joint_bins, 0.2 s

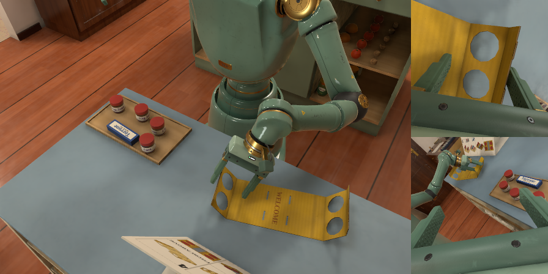R joints 10 65 41 142 -80 75 -13, 373 -223 1094, 41 85 -34, 78 -52 -36, 110. L joints 37 47 -12 108 83 -97 -97, 583 340 829, 52 -20 -83, 37 -82 43, 78. Torso joints 208. Base. Camera 993 640 1568, -50 -45 -74, -64 77 -4

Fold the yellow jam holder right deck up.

127 127 128 128 127 128 127 255 113 137 128 160 122 121 153 196 129 128 128 128
